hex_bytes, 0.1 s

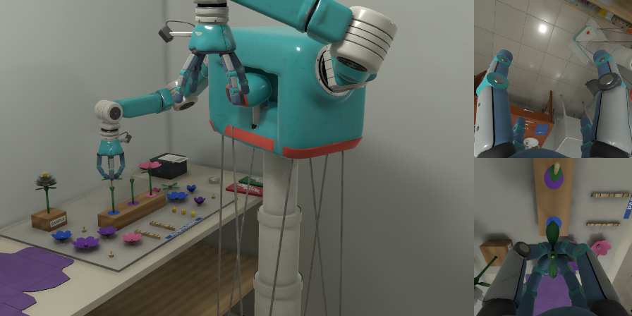R -409 607 1830, -2 100 0, 25 1 -97, 11, tips 0 -12 123, 11 0 123, 0 12 122, -12 0 122. L -44 197 1083, 0 100 0, -57 0 82, 126, tips 0 73 123, 73 0 123, 0 -73 123, -73 0 123. Base. Camera 1590, 0 29 96, 100 0 0

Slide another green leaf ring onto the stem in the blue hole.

80C7F9858800800800FFF800800800800800800800800800800800800800800800800800800000800800800800800800800800800800800800800800800
